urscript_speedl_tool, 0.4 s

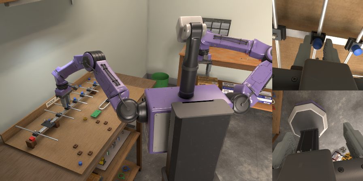R 357 559 1102, 0 100 0, 99 0 11, 94. L -444 765 1100, 0 100 0, 40 -1 92, 27. Base. Camera 859, 0 52 85, 100 1 0

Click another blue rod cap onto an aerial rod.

speedl(in_tool([0.000, 0.000, 0.000, 0.00, 0.00, 0.00]), a=5) # right
rq_move(0) # right
speedl(in_tool([0.027, -0.043, -0.053, 0.02, -0.01, -0.52]), a=5) # left
rq_move(172) # left
set_base([0.000, 0.000, 0.000])
